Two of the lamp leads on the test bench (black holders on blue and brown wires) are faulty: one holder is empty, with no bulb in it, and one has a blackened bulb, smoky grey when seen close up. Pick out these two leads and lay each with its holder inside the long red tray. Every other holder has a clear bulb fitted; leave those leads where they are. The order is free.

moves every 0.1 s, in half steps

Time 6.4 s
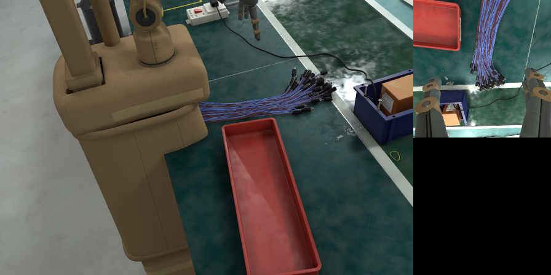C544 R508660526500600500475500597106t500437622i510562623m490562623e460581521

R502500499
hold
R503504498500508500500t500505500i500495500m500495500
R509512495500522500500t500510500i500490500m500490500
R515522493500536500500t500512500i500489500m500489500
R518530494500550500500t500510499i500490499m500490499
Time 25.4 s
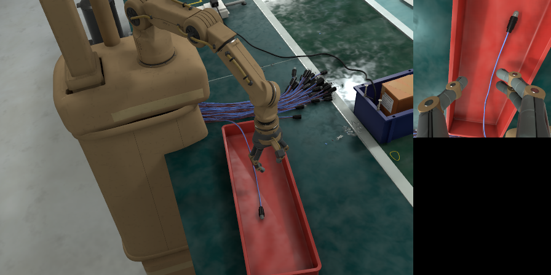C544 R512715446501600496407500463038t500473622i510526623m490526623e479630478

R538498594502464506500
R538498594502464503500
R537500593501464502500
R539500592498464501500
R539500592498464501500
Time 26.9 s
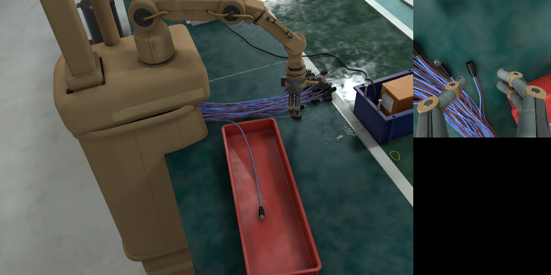C544 R539728509502600492469493405039t500472622i510527623m490526623e496638516

R508528519501490494500
R505516509
hold
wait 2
R502500499
hold
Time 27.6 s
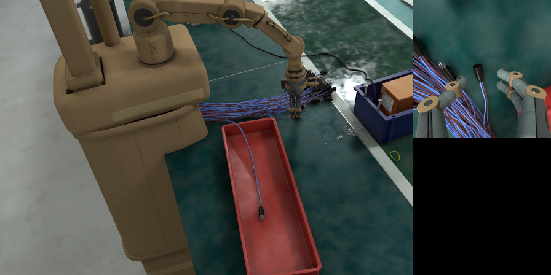C544 R540732512505600492473494404039t500472622i510527623m490526623e496642517

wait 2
R500500497500498500500
R500502497500496500500
hold
R499504498501496502500
R499504498501496502500
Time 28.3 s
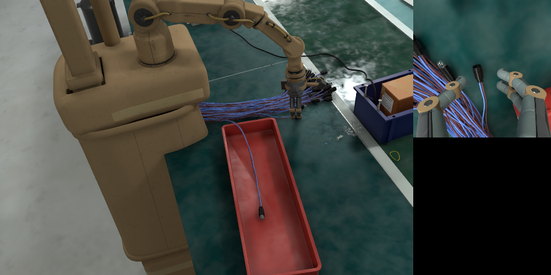C544 R540732512505600492475494403039t500472622i510527623m490526623e496643517

R500504497500496500500
R499502496500496500500
R498502497
R499504498501496502500
hold
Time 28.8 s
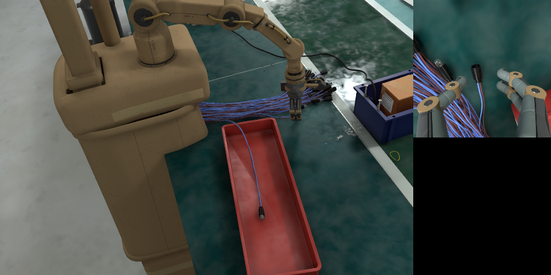C544 R540733511504600493479494402039t500472622i510527623m490526623e495644517

R500502497500496500500
R499502496
R499502496502496499500
R500502497
R499504498501496502500
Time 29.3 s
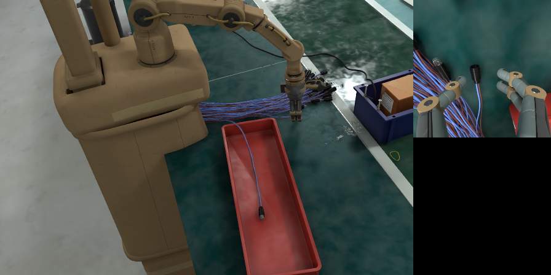C544 R540734511505600494482495402039t500472622i510527623m490526623e495644516

R499504498
R500506497500496500500
R500508497
R499510498
R499510498
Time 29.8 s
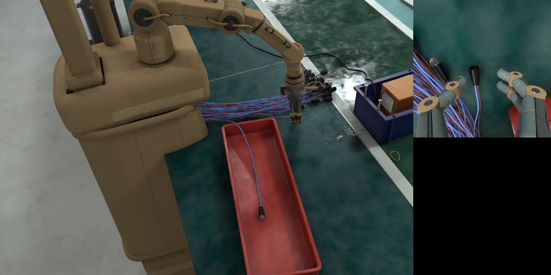C544 R539736511505600494485495401039t500472622i510527623m490526623e495646516

R502510499
R502510499500498497500
R500512500
R500510500
hold
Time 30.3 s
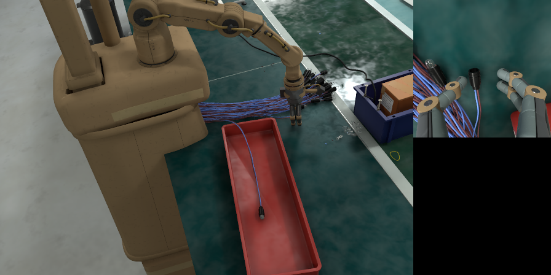C544 R539738511506600495485496401039t500473622i510527623m490526623e495648516

R500502497
hold
hold
hold
Rt500502501i500498500m500498500
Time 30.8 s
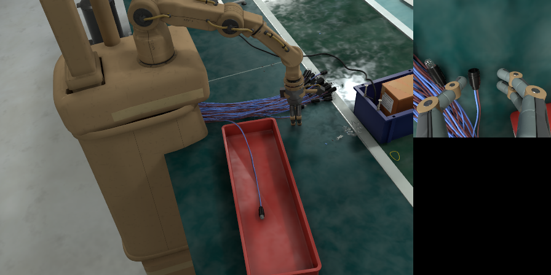C544 R539738511506600495485496401039t500472622i510527623m490526623e495648516

Rt500504500i500497500m500497500
Rt500509498i500492498m500492498
Rt500516495i500488497m500488497
Rt500500501i500501500m500501500
Rt500495502
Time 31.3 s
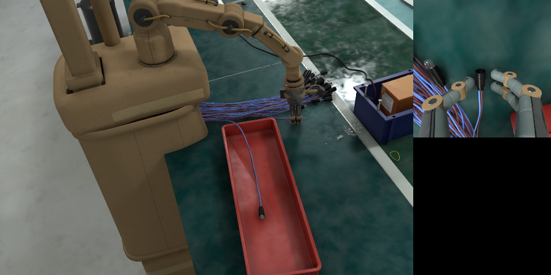C544 R539738510506600495485495401020t500483620i510518621m490518621e495648516

hold
Rt500496501i500501501m500501501
hold
Rt500499500i500499500m500499500
Rt500504499i500497499m500497499
Rt500510498i500493498m500493498
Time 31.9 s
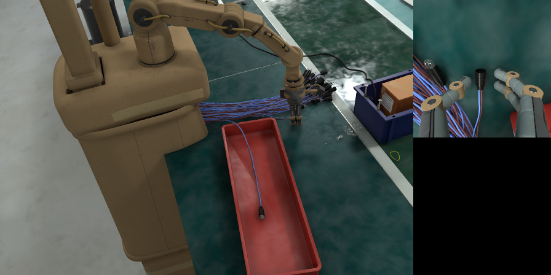C544 R539738510506600495485495401029t500479621i510522623m490522623e495648516

Rt500515495i500489497m500489497
Rt500514495i500489497m500489497
Rt500493503i500503502m500503502
Rt500494503i500503501m500504502
Rt500498502i500500501m500501501
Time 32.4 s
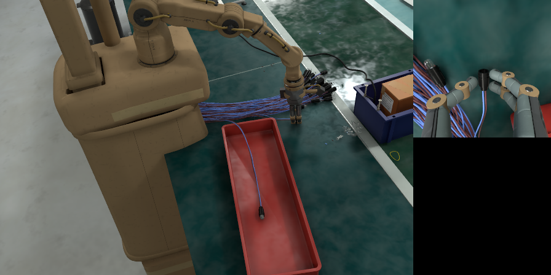C544 R539738511506600494485495401017t500485621i510517622m490517622e495648516

R502504499t500505499i500496499m500497499
R502508499m500496499
Rt500505499i500496499m500496499
Rt500505499i500496499m500496499
Rt500506498i500495499m500495499
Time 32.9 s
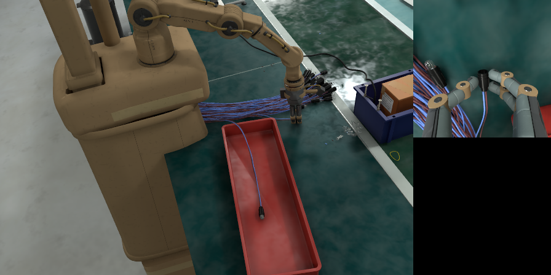C544 R539739511506600495485496401012t500488620i510515622m490514622e494649516

Rt500507498i500494499m500495499
Rt500507497i500493498m500494498
Rt500508497i500492497m500494498
R499500498t500508497i500492497m500493498
R500490500t500509497i500491497m500492498
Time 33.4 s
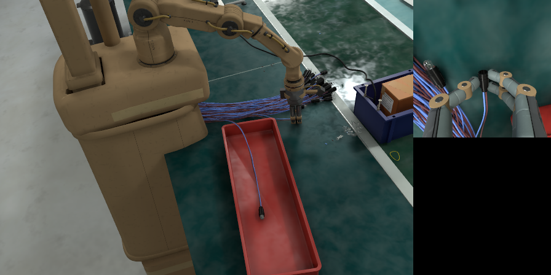C544 R539739510506600494485495401008t500490619i510513622m490512621e494649516

R502474499500502503500t500509497i500491497
R502458499499500506500t500510496i500490496m500491497
R500454500501500504500m500490497
R500458500501500504500i500489496
R500470497m500490496
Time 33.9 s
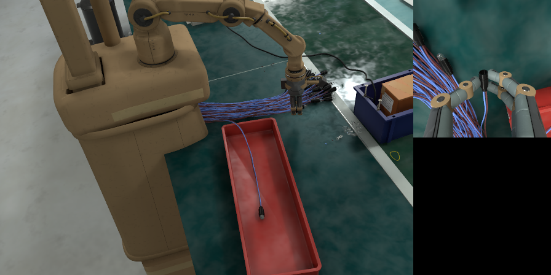C544 R539729511503600495485495401006t500492620i510512622m490512622e496639516

R500486497
hold
hold
hold
hold
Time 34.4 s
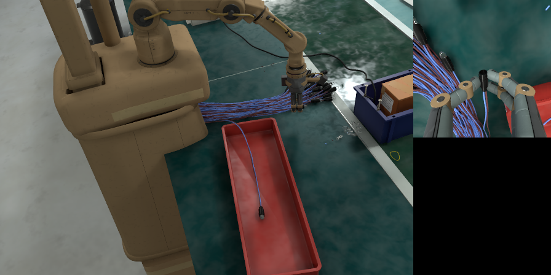C544 R539727510502600494485495401005t500492620i510512622m490511622e496638516

hold
R499500498
hold
hold
hold
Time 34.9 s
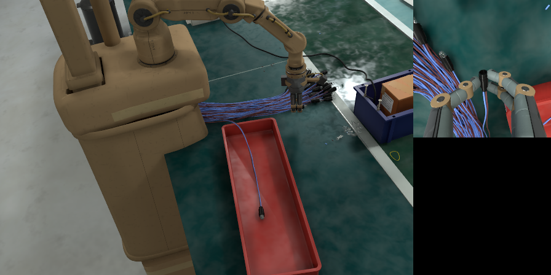C544 R539727510502600495485495401005t500492620i510512622m490511622e496638516

hold
R502498499
R500482497501502502500
R500462497
R499442496501502502500
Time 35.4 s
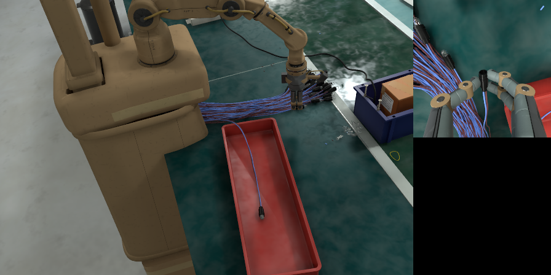C544 R539723510502600495484495401005t500492620i510512622m490511622e496634515

R499428496500504503500
R499412496500506503500
R498398494501506502500
R497392492501506502500
R498392494498506501500
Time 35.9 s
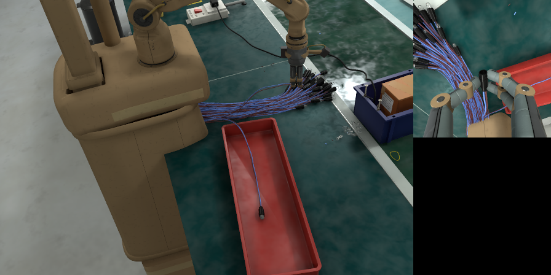C544 R539698509501600495480496402005t500492620i510512622m490511622e492614515

R497392492498508501500
R493392485501510502500t500509496m500489495
R488398469501516502500
R482410451501522502500
R473432430501530502500
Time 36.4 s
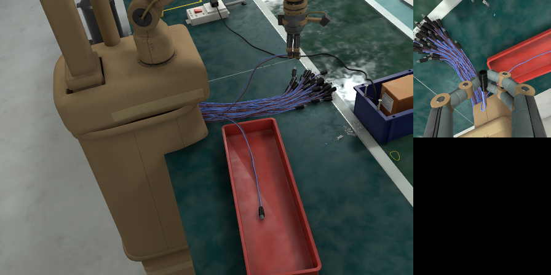C544 R536670503501600496467496406005t500492620i510512622m490511622e484600512

R469456415501536502500
R466488407501538502500
R465514406500538500500
R464538409500538500500
R467556412500536500500
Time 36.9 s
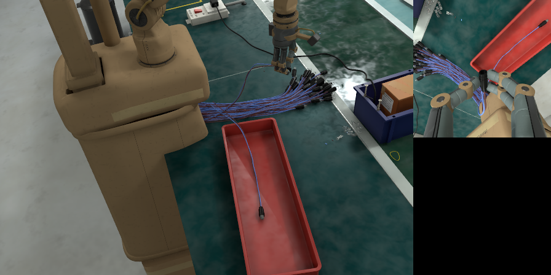C544 R526668479500600498437498422005t500492620i510512622m490511622e479598501

R470570419500532500500
R473580427500530500500
R474584431500530500500
R474584431500530500500
R474584431499528498500
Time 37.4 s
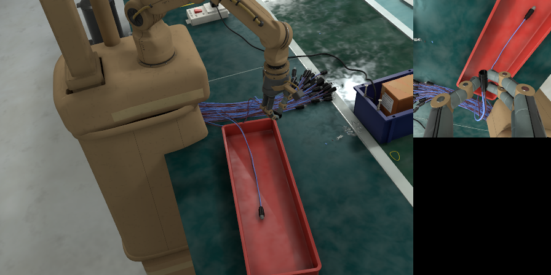C544 R519687461500600499419499441005t500492620i510512622m490511622e480609488

R474586431497528500500
R474586431496528498500
R475586433496528495500
R481588434495526494500
R486590437491524492500
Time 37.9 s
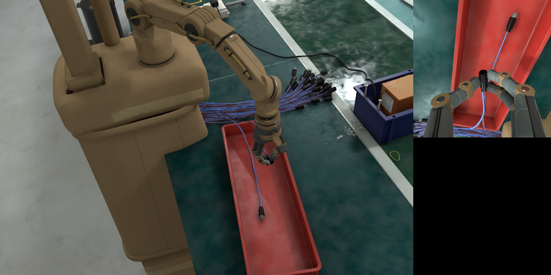C544 R511712441502600498406501466005t500492620i510512622m490511622e478631477

R494590444485522487500
R500584452480518480500
R503570462480512480500
R505554471480508485500
R505538481486506488500
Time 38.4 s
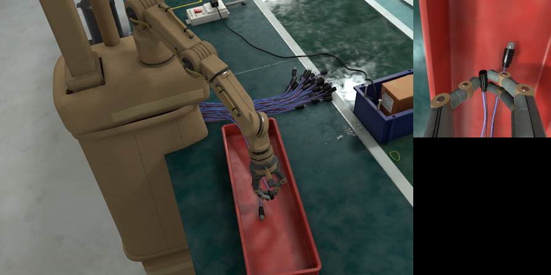C544 R511732429514597483403511479005t500492620i510512622m490511622e473651476

R504524489490504490500
R502512493
Rt500507498i500492498m500492497
R502502499t500502499i500497499m500497499
Rt500499500i500501500m500501500
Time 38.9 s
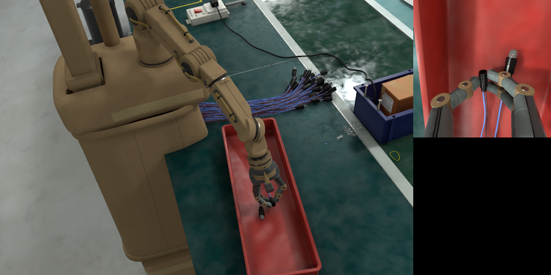C544 R511735428518596478403514480006t500491620i510512622m490511622e472654476

Rm500501500
Rt500499500i500502500m500502500
Rt500498500i500502500m500502500
Rt500497499i500503499m500503499
hold
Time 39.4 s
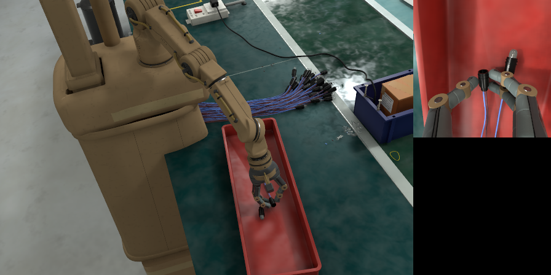C544 R511735428518596478403514480013t500488620i510516623m490515622e472654476

Rt500497500i500501500m500502500
Rt500496502i500501501m500502501
Rt500496502i500501501m500502501
Rt500496502m500502501
Ri500501501
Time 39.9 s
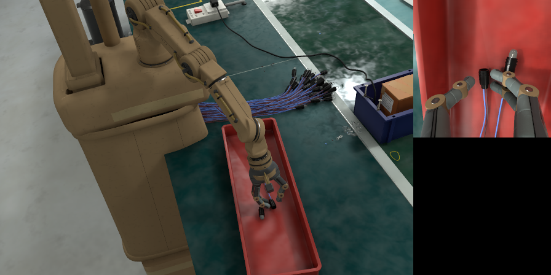C544 R511735428518596478403514480020t500483622i510518623m490517623e472654476

Ri500501500
Rt500499500
Rt500499500
R501494502501500502500
R501482504504500505500
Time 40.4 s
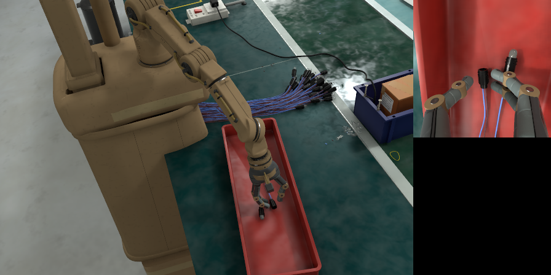C544 R511735428518596478403514480023t500481622i510518623m490518623e473653476

R501466507508500507500
R501452507512500509500
R500442510513500510500
R500434513513500510500
R498432514513500510500
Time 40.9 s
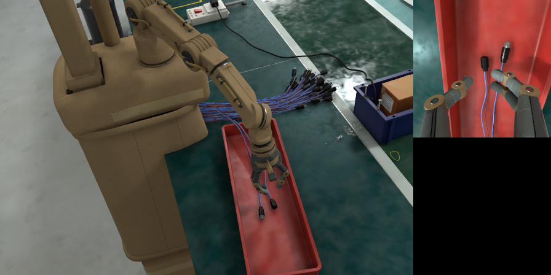C544 R511721430510599488402508481023t500481622i510518623m490518623e475643474

R499436511510500510500
R499446511508498507500
R499458508505500503500
R501472507502500503500
R501488504502500503500
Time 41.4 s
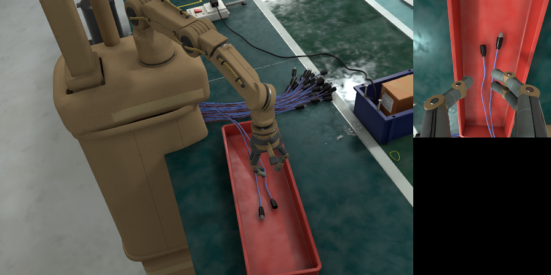C544 R511708432505600494402504481023t500481622i510518623m490518623e476634474

R500498503
hold
hold
hold
hold
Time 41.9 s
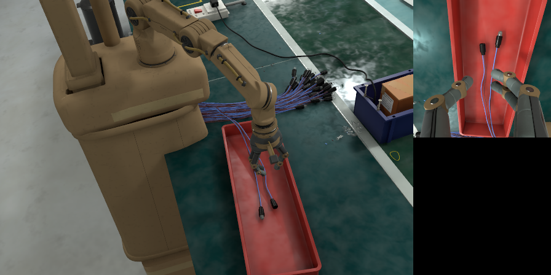C544 R510708432505600495402504481023t500481622i510518623m490518623e476634474

R501500502
hold
hold
R501500502
hold
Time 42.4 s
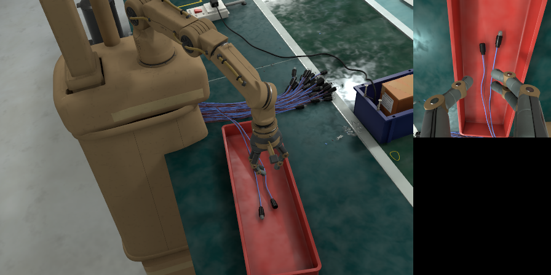C544 R510708433505600495402504481023t500481622i510518623m490518623e476634474

hold
hold
hold
hold
hold
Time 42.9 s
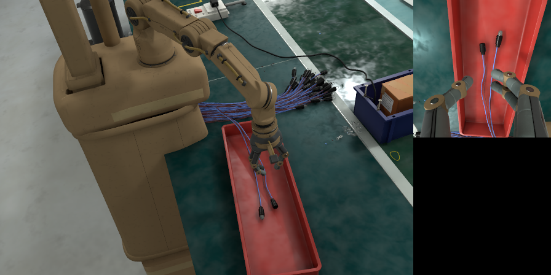C544 R511708433505600495402504481023t500481622i510518623m490518623e476634474

hold
hold
hold
hold
hold
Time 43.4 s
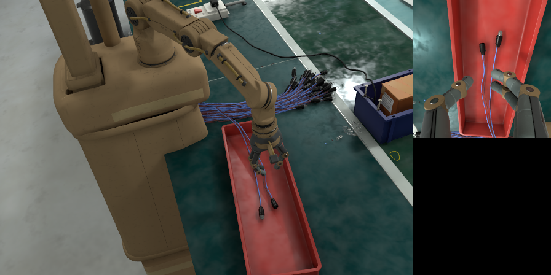C544 R511708433505600495402504481023t500481622i510518623m490518623e476634474

hold
hold
hold
hold
hold
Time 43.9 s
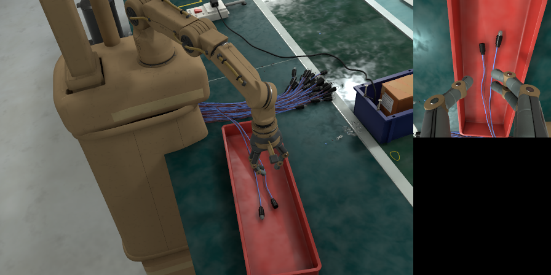C544 R511708433505600495402504481023t500481622i510518623m490518623e476634474

hold
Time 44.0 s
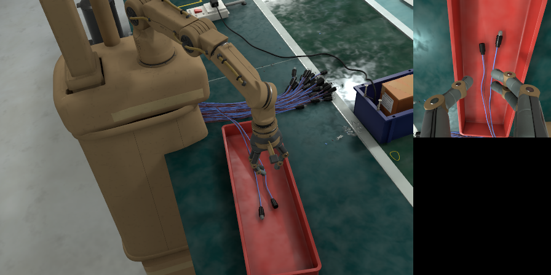C544 R511708433505600495402504481023t500481622i510518623m490518623e476634474

hold
hold
hold
hold
hold
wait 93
done
